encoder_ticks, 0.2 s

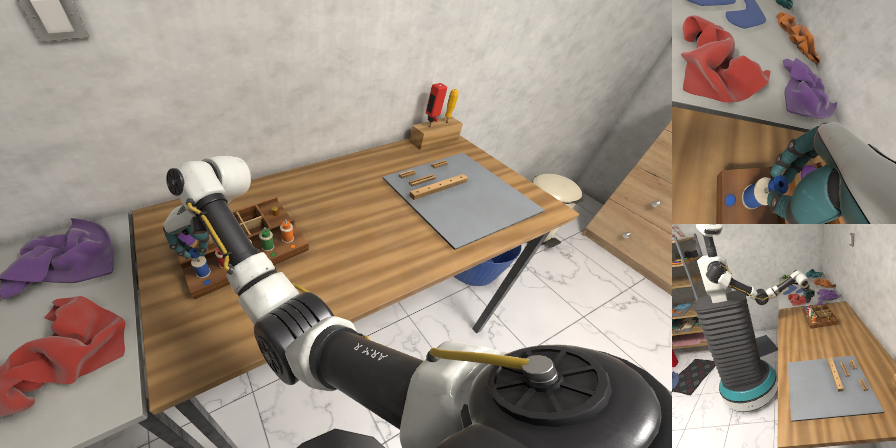R joints 47 -7 70 22 -88 -42, 631 -89 906, 0 2 -100, 64 77 2, 13, tips 15 32 124, 24 59 126, 6 61 125, -10 43 56, -22 42 51. Torso joints 348. Base. Head -37 43. Camera 77 -52 1453, 56 -44 -70, -60 -80 2
2579,1971,2849,2300,1049,1573,13,15,32,124,24,59,126,6,61,125,-10,43,56,-22,42,51,348,0,0,2048,1629,2532

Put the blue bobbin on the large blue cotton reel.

2572,1972,2840,2300,1064,1566,0,16,40,122,23,55,124,6,58,124,-10,43,56,-22,42,52,348,0,0,2048,1630,2533
